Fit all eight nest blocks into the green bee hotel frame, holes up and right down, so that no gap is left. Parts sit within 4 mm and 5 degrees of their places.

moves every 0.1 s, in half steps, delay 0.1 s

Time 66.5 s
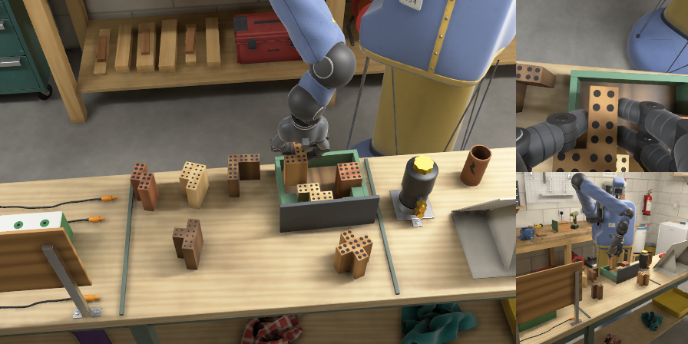C552 R519773484499594534600499508021t500478675i515521677m485522678e485643549

R504508502
R503506501
R502506499
R503506501
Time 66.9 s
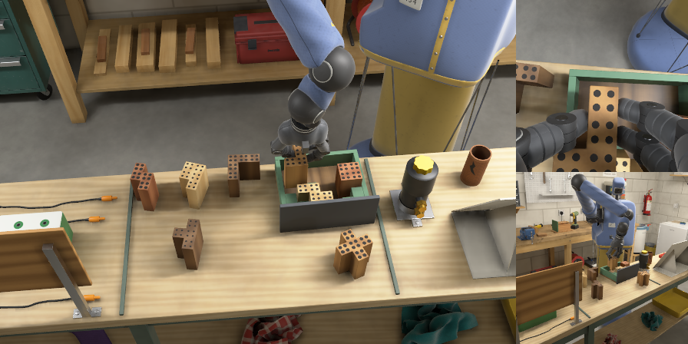C552 R519775484499594534600499508021t500478675i515521677m485522678e485645549

R503508501
R503508501
R503508501
R503508501
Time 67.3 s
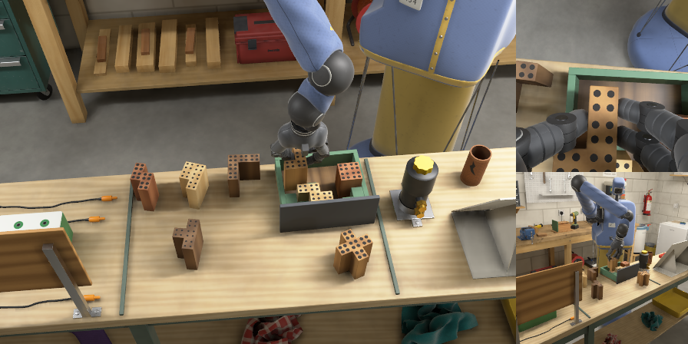C552 R519778484499594534600499508021t500478675i515521677m485522678e484646548

R503508501
R503506501
R503504501
hold
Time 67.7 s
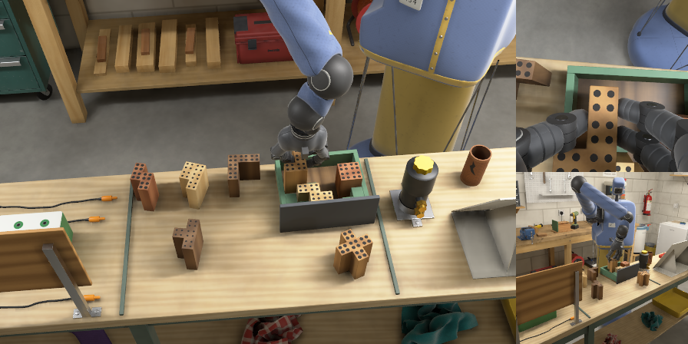C552 R519780484499594534600499508021t500478675i515521677m485522678e484648547

hold
hold
hold
R504512499e502510489
R504528499e501520483
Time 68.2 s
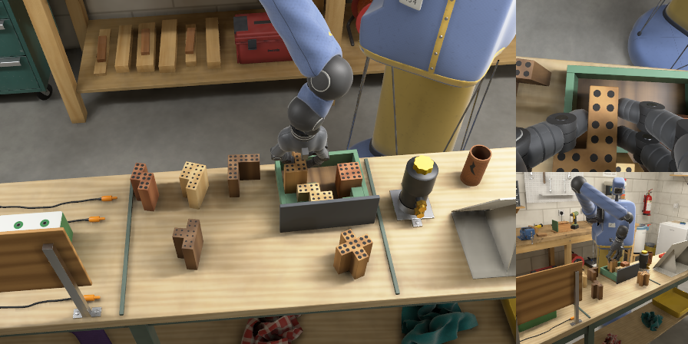C552 R519781483499594534600499508021t500478675i515521677m485522678e484648546

R504538499e498526479
R504536499500500500500
R504528502
R504518502
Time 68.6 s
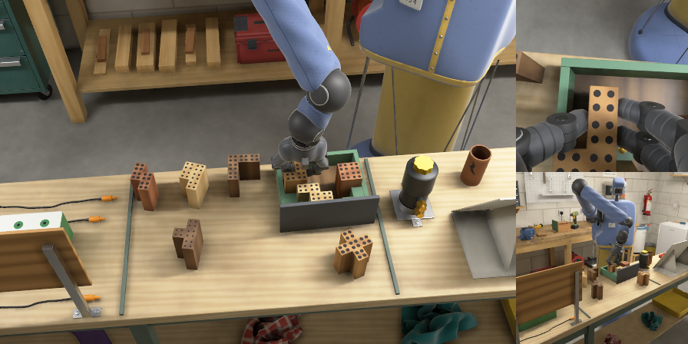C552 R519790483499594534600499508021t500478675i515521677m485522678e483653543

hold
R503500501
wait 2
Rt500514495i500488496m500488496
Rt500505499i500496499m500496499
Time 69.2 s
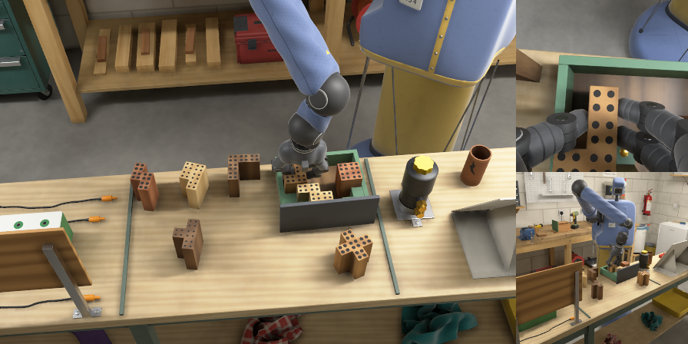C552 R519791483499594534600499508023t500477676i515522678m485523678e483654543

Rt500499500i500501500m500501500
Rt500498500i500502500m500502500
Rt500497500i500503500m500503500
Ri500503500m500503500
Rt500498500
Ri500502500m500502500
Rt500498500
Ri500501500m500501500
Ri500501500
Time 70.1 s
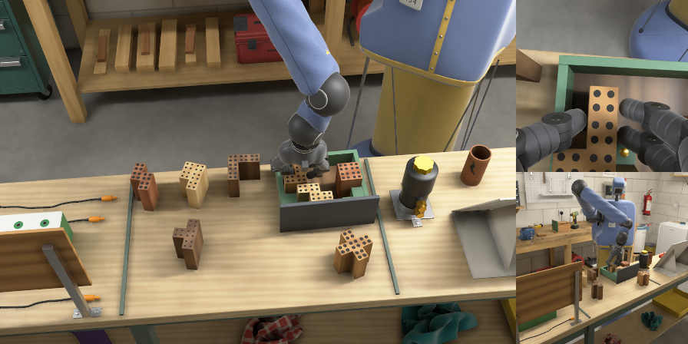C552 R519791483499594534600499508032t500472676i515527678m485527678e482654543

hold
Rt500499500
R503494501
R503474501
R498452501501498502500
R481434500503488501500
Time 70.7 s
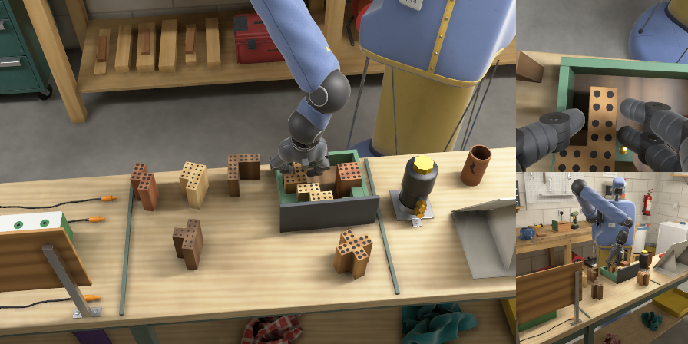C552 R519786483498594534600499509033t500471676i515527678m485527678e483651545

R463430498506478501500t500495500i500505500m500505500e537448509
R447450499507470503500t500487500i500513500m500514500e542456499
R438476497507464503500t500479500i500521500m500521500e537474490
R436498497505464504500t500475500i500526500m500526500e531486485
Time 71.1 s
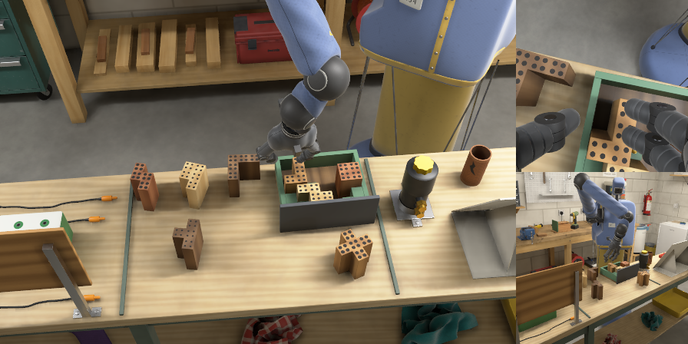C552 R507776483490593536596498530056t500460676i515538678m485538678e491641546

R437504498505466504500t500478500i500523500m500523500
R442504500505468504500
R442506500504466507500t500493500
R442506500504466507500
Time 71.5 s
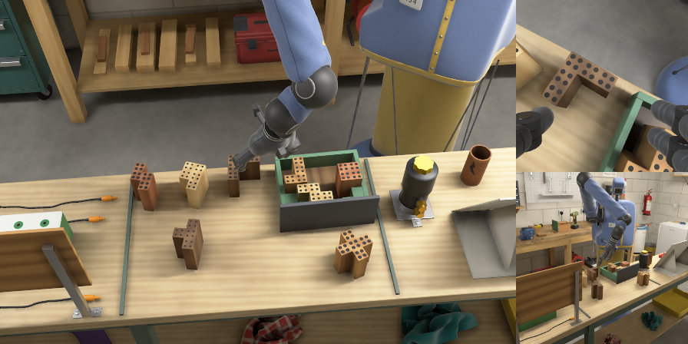C552 R495777482481591536587498550098t500439676i515559678m485560678e494640545

R444504499504466507500
R444506499503468505500
R440506499502468506500
R440504499502466506500e482512505
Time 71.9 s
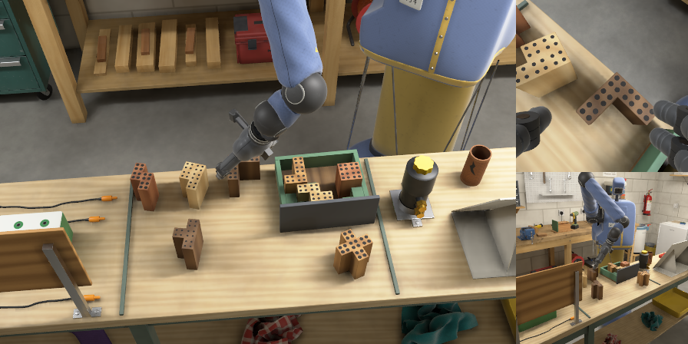C552 R479779482468589532569499572100t500438676i515561678m485561678e496638544

R442504500503466508500e469520508
R443506501503468508500e466522510
R443506501502468506500e465520516
R442506500502466506500e461518521
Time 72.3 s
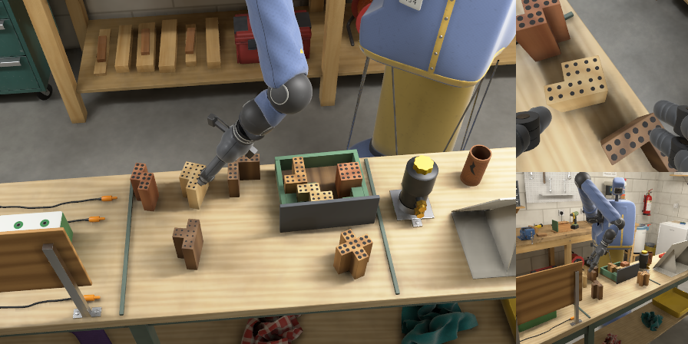C552 R465781481457587524549499587100t500438676i515561678m485561678e489641548

R442504500502468506500e459520522
R450502500500472507500e462518523
R460502500500476507500e468516521
R479498502501486504500
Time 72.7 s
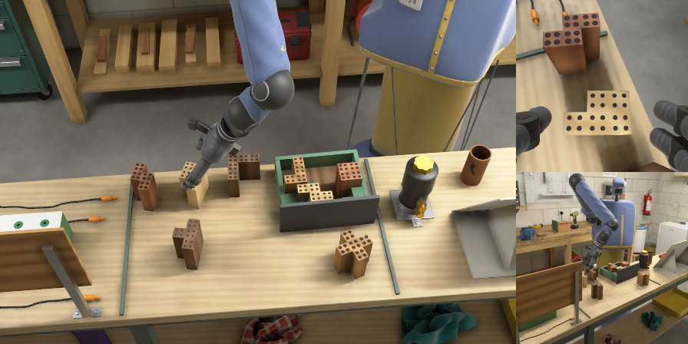C552 R453782481449585515528500596100t500438676i515561678m485561678e481644554

hold
R503496501
hold
hold
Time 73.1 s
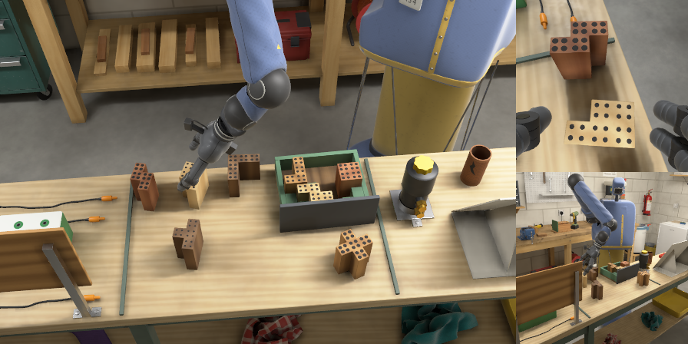C552 R452782481449585514526500596100t500438676i515561678m485561678e481644554

hold
R507510500
R512524500499500498500
R507534500e473540492
R503538501t500504500i500496500m500496500e460556493
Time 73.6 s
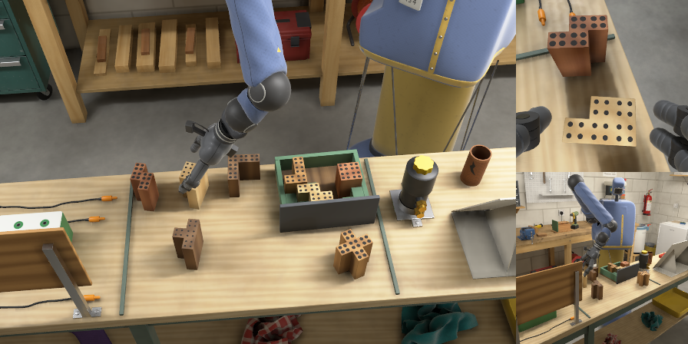C552 R453786481449585514526500596100t500438676i515561678m485561678e478648553

R501536502t500505500i500498500m500499500e470548491
R503528501t500509500i500495500m500495500
R506512501t500500501i500499500m500499500
Rt500503500i500496500m500496500
